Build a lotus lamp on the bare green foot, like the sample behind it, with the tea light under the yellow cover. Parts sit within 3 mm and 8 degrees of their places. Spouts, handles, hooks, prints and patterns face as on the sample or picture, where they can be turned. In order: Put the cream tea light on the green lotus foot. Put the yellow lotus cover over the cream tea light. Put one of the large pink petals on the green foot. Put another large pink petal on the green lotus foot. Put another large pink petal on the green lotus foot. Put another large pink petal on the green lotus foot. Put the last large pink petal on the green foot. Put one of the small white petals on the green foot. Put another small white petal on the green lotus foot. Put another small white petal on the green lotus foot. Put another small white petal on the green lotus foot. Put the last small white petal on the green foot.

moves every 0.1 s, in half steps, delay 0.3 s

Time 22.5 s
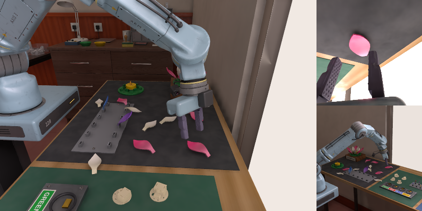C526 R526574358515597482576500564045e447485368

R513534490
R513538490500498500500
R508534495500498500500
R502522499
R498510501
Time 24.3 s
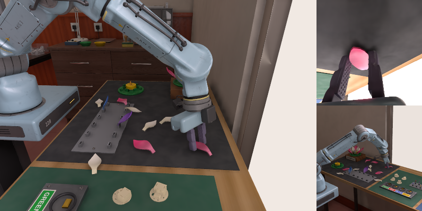C526 R529584356516597481575500566028e451491367

R474464554511516507500
R465460576515522509500e486464518
R459462589517526513500e484462519
R457468597519528512500e485464521
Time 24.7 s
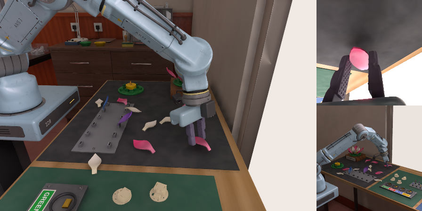C526 R528580359515597483577500564027e450489368

R456470600521530511500
R455476598522530510500
R453480599524530509500
R455486601523530507500
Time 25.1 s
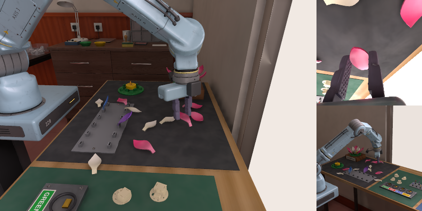C526 R519572377505600493588499548027e446480373

R456488603525530506500e484478508
R456494600524530504500e484482505
R458496599524530504500e485482507
R457496602524530501500e487482510
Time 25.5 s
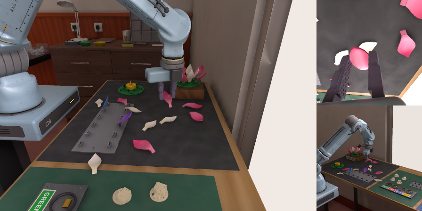C526 R510567399500600509596498527027e443473377

R458498599525530499500e486482511
R459498596525530499500e487484513
R461498600525530499500e492486517
R461498597524530497500e494484520
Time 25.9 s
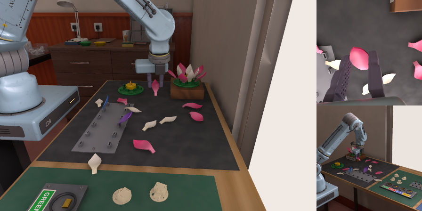C526 R499566423502596528600497502027e439468380

R462500594523530495500e495484526
R464500590520528495500e498486532
R467500584519526493500
R470504573517522494500
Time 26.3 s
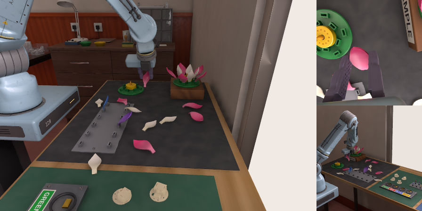C526 R492565441510591541598497482027e437465383

R475508562515520493500
R482512544510514494500
R490514522505506497500
R497510507
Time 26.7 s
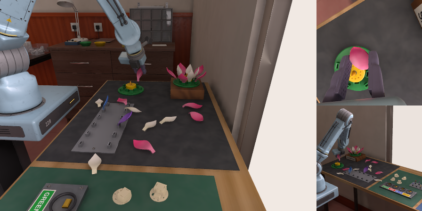C526 R485566459523583550593497463027e438463391

R499504503
hold
hold
R500506500
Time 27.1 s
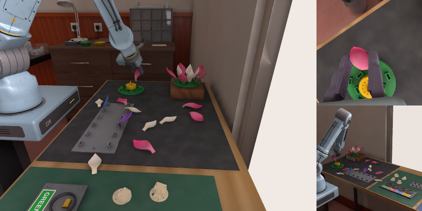C526 R482568465528580552590497456027e440463396

R501514502499500498500
R501516502
R501514502
R500514500
R500512500
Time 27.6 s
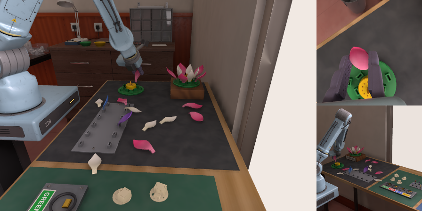C526 R482570466529580552590496457027e441464397

R499512498
R498514497
R500514496
R500514496
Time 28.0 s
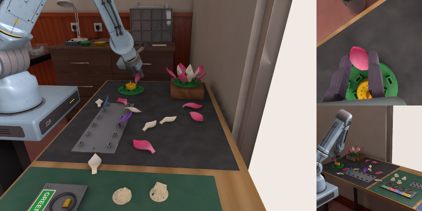C526 R482572466529580552590496457027e443466397

hold
hold
R499510494
hold
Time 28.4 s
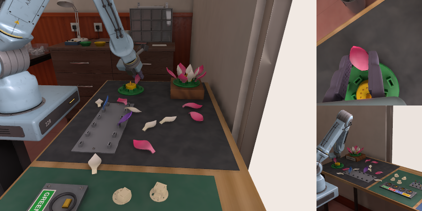C526 R482574466529580553590496457027e445467397

hold
R499506494
R499504494496500500510
R500502493496498500503
R505500492498498501509
R507496496
R507498496500500500509
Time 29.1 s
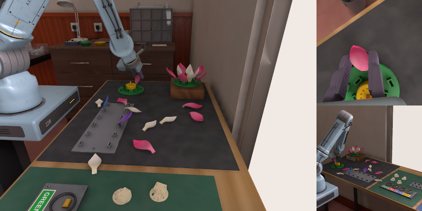C526 R482574466529580553590496456028e444467397

hold
R503500498
hold
hold
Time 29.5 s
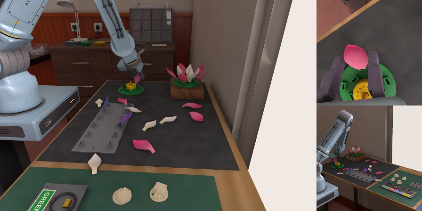C526 R483574465528580552590496457041e444467396

hold
R499490498
R496478490498500501500
R490472476492494503500
R486474459485486507500
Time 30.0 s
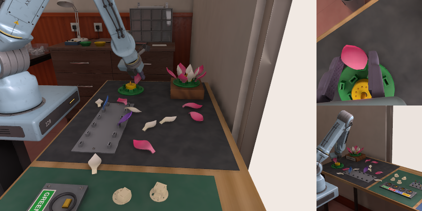C526 R484574464528580552590496457041e444467396

R482486448479480511500
R482498441474478511500
R482504441473476510500
R481504439470476509503e482484509
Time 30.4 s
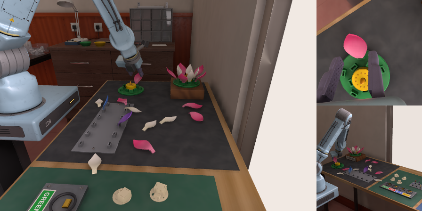C526 R482569459524584549592496462041e438462394

R483504438470476509500e484486512
R483508438469476507500e488486519
R482514436470476505500
R483518438470476505500
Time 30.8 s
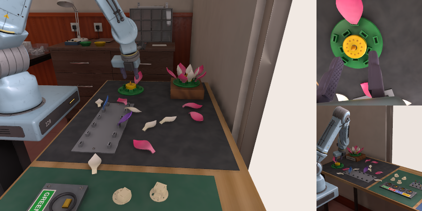C526 R478569447510593534598497479044e433458394

R486522443472478504500
R488522451475482501500
R491516466482488502500
R495510480491492501500
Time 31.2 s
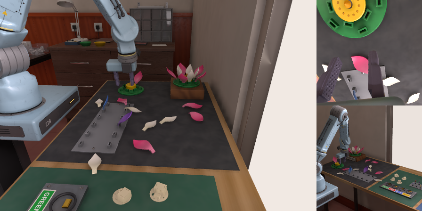C526 R474571433502599514600499498044e431456398

R496506490496496500500
hold
hold
hold
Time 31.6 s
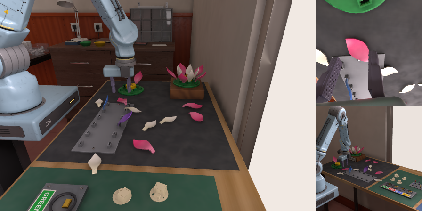C526 R472575425500600501600500508044e432456402

R502508499
R501520497500498500500
R502532496
R501538494499498498500
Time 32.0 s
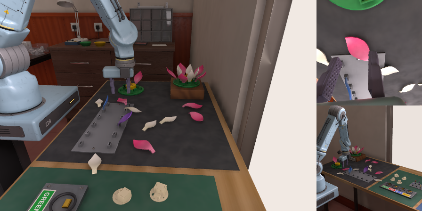C526 R472576425500600500600500509044e433456403

R501530497
R500520500
hold
hold
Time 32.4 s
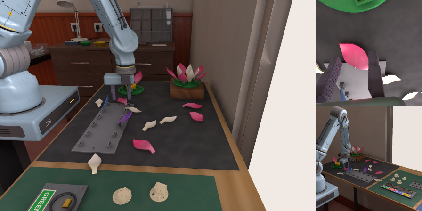C526 R472582424500600500600500510044e437459404

R500500500
R500500500500500500481
hold
hold
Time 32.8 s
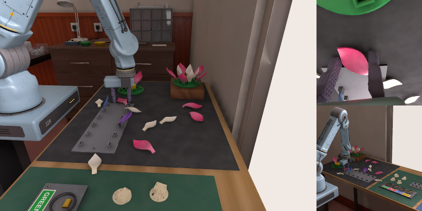C526 R472584424500600500600500510044e439460405

hold
hold
hold
hold
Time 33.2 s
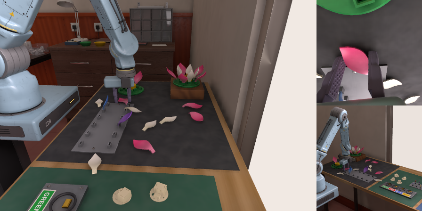C526 R472584424500600500600500510036e439460405

hold
hold
R503490501500500500492
R508480502501496502504
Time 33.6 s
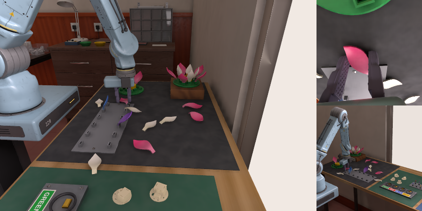C526 R472584424500600500600500510031e439460405

R529480508504488502500
R554488516504480502500e520522471
R573494523506474506500
R580500526506470506500
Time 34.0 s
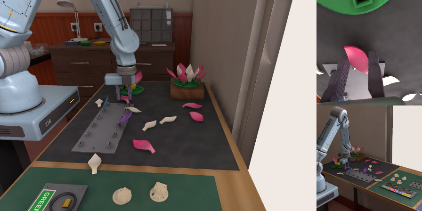C526 R473581424500600501599500512030e437460404

R568510522506476506500
R548514517505482504500
R527516509503490501500
R509516504
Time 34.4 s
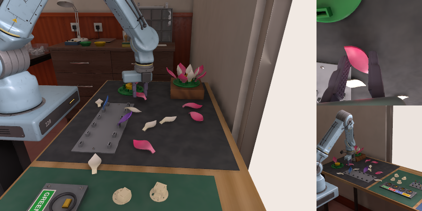C526 R489580429495600504595503531030e444467398

R500510500
R500504500
hold
R500500500500500500504
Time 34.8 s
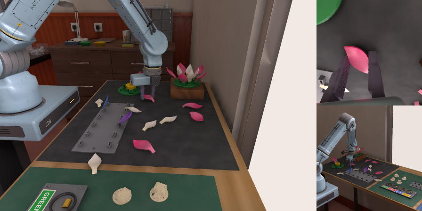C526 R494584431494600505593504537030e450473397

R500500500500500500510
R503500501500500500505
R506500501500500500510
R507500503
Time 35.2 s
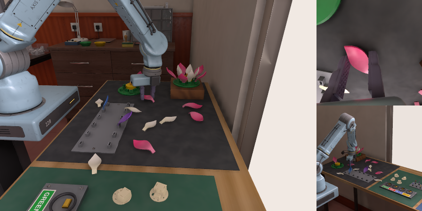C526 R494584431494600505593504537030e450473398

R507502503500500500509
R507502503
hold
hold
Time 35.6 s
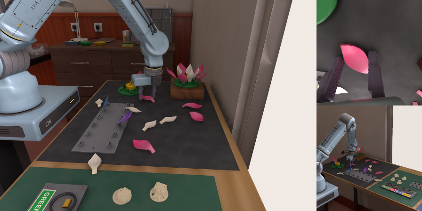C526 R495584431494600505593504537043e451473398

hold
R500488500
R500476500500498500500
R497466502496488498500
R494462506495480496500
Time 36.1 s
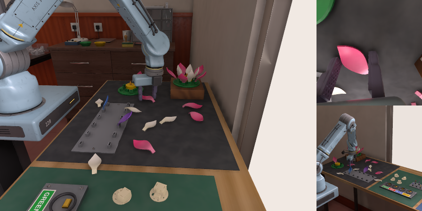C526 R495584431494600505593504537045e451474398

R492468510494472494500e481478507
R491482508491468494500e486484508
R491492508490464492500
R492496510492464491500
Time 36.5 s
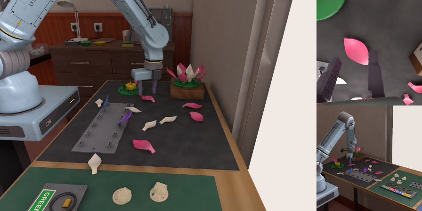C526 R495577432495600503590503544045e447469399

R494500509495468492500
R494500509496474493500
R494500506497482495500
R498500504498490497500
